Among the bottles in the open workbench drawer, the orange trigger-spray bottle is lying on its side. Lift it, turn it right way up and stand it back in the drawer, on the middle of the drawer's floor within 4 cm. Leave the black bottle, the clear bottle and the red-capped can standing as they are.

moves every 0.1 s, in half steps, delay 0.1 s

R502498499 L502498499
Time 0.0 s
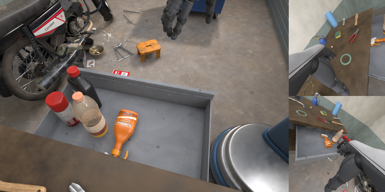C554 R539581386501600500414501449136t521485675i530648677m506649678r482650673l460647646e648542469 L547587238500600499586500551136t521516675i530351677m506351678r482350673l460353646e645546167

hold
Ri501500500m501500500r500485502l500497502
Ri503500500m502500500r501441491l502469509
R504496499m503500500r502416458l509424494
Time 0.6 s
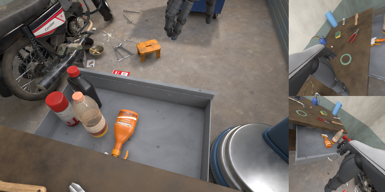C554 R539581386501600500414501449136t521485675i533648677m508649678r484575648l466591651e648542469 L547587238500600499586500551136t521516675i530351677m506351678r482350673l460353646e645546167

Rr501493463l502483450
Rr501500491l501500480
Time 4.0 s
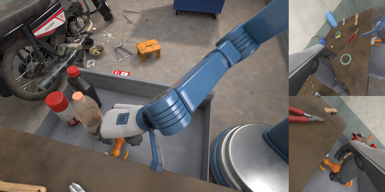C554 R474636301493599508402492517062t522525677i533608678m509608678r486557594l469555585e582595377 L547587238500600499586500551136t521516675i530351677m506351678r482350673l460353646e645547167

hold
hold
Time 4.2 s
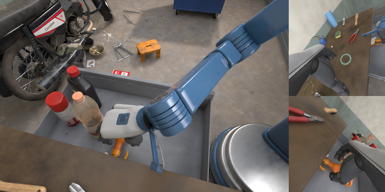C554 R475636301493599508402492517062t522525677i533608678m509608678r486557594l469555585e582595377 L547587238500600499586500551136t521516675i530351677m506351678r482350673l460353646e645547167

R504494501
hold
hold
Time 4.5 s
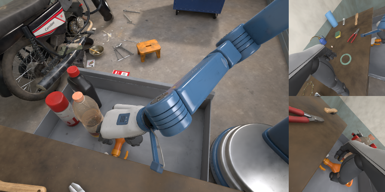C554 R475635301493599508402492517062t522525677i533608678m509608678r486557594l469555585e582595377 L547587238500600499586500551136t521516675i530351677m506351678r482350673l460353646e645547167

hold
R500506500t500503500i500498500m500498500
R498516501t500506500i500495500m500495500
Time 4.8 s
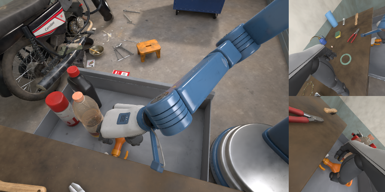C554 R475636302493599508402492517062t522525677i533608678m509608678r486557594l469555585e582595377 L547587238500600499586500551136t521516675i530351677m506351678r482350673l460353646e645547167

R494532505
R489542507t500505500i500495500m500495500e495496494
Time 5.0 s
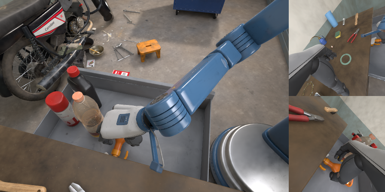C554 R474638302493599508402492517055t522529677i533605678m509605678r486557594l469555585e582595377 L547587238500600499586500551136t521516675i530351677m506351678r482350673l460353646e645547167

R489544507502500501500t500499500i501500500m499500500e493496494
R489538507t500506499i500497499m499497499r500500499l501500499
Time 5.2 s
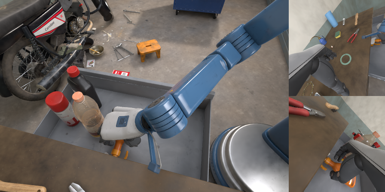C554 R473644303494599509402492517050t522531677i533602678m509603678r486557594l469555585e582594377 L547587238500600499586500551136t521516675i530351677m506351678r482350673l460353646e645546167

R494528505500500500500t499500500i500499500m500499500r500501500l501500500
R499514502t500502500m500499500
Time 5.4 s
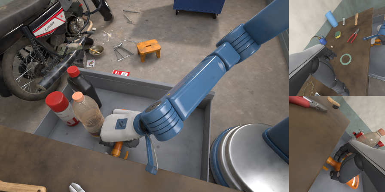C554 R471648303494599509402492517048t522533676i534602677m509603677r486557593l470555584e582595377 L547587238500600499586500551136t521516675i530351677m506351678r482350673l460353646e645547167

R502504501t500509498i500496499m500496499r500501498l500501498
Rt501521495i499490498m500490497r500500496l501500496
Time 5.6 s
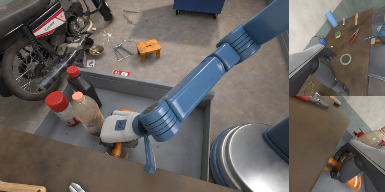C554 R471649303494599509402493517048t522533676i533601678m509602677r486557594l470555585e582595376 L547587238500600499586500551136t521516675i530351677m506351678r482350673l460353646e645547167

Rt502522495i499489498m500489497r500500496l501501496
Rt501513497r500500496l501501496
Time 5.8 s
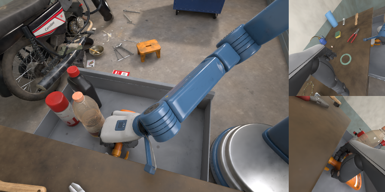C554 R471649303494599509402492517030t522545674i533595676m509598676r486557591l470556582e582595377 L547587238500600499586500551136t521516675i530351677m506351678r482350673l460353646e645547167

Rt499485503i501507502m500503502r500500503l500500503
Rt499492503i501505502m500502502l500499504
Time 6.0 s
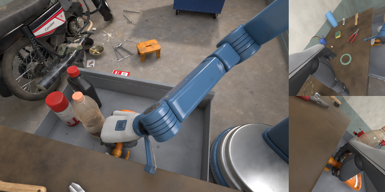C554 R471649303494599509402492517028t523546674i533593676m509598676r486557588l470557580e582595377 L547587238500600499586500551136t521516675i530351677m506351678r482350673l460353646e645547167

R502498499t500504500i500499500m500497500r500500502l500499502
Rt501521495i499490498m499491497r500500496l500500496
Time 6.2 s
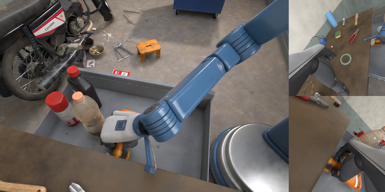C554 R471649303494599509402492517041t522537676i534598678m509599678r486557592l470556584e582595376 L547587238500600499586500551136t521516675i530351677m506351678r482350673l460353646e645547167

Rt502524493i499487497m499488496l501501496
Rt501516496i499492499r500500496l501501496
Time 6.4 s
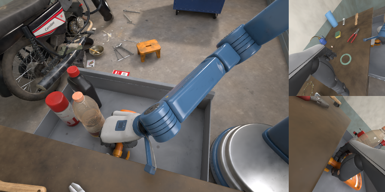C554 R471650303494599509402492517028t523546675i533592677m509597677r486557590l470556581e583595376 L547587238500600499586500551136t521516675i530351677m506351678r482350673l460353646e645547167

R502496501t500514496r500501496l501501497
Rt500515496m500490497r500501496l501501497
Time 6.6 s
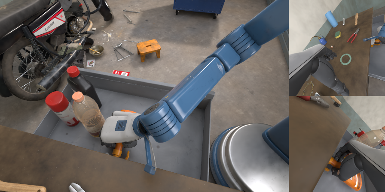C554 R471650303494599509402492517027t523546675i533591677m509596677r486557587l470557579e583595376 L547587238500600499586500551136t521516675i530351677m506351678r482350673l460353646e645547167

Rt501517495i500493498m500489497r500501496l500501497
Ri500492498r499501496l500501497
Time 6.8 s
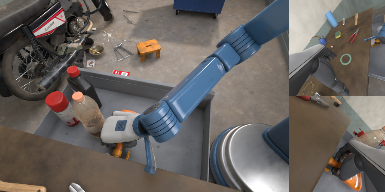C554 R471650303494599509402492517027t522546675i533591677m509596677r486558585l470557577e583595376 L547587238500600499586500551136t521516675i530351677m506351678r482350673l460353646e645547167

Rt501519495m500488497r499501496l500501497
Ri499492498l500501497
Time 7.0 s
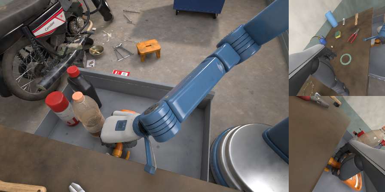C554 R471650303494599509402492517027t523545675i533591677m509596677r486558582l470558575e583595376 L547587238500600499586500551136t521516675i530351677m506351678r482350673l460353646e645547167

R506490502t501520494i499491498m499488496r500502498
R509480505t501521493m499487495l500501499
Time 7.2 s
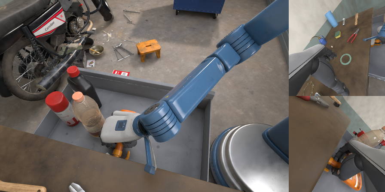C554 R471649303494599509402492517026t523546676i534591677m509596678r486559581l469559573e583595377 L547587238500600499586500551136t521516675i530351677m506351678r482350673l460353646e645547167

R516464511497504497500
R520452518493506496500r499502499
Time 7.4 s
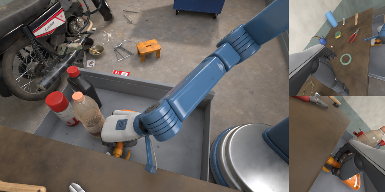C554 R472648304494599509402492517026t523546676i534590677m509596678r486560580l469559572e583595378 L547587238500600499586500551136t521516675i530351677m506351678r482350673l460353646e645547167

R523446528485506500500
R525450537477508501500
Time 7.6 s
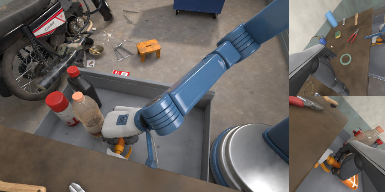C554 R474643306495600505402494520025t523546675i534589677m509596678r486561580l469560572e585596382 L547587238500600500586500551136t521516675i530351677m506351678r482350673l460353646e645547167

R525454541470508504500
R522458544467506505500e544506561
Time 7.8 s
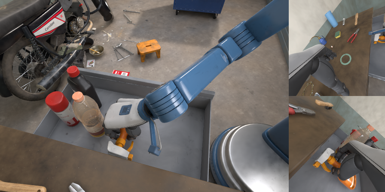C554 R476638310494600495403495524024t523546675i534589677m509595678r485561579l469560572e590597388 L547587238500600500586500551136t521516675i530351677m506351678r482350673l460353646e645547167

R522462544465506506500e548504562
R519462541465508506500
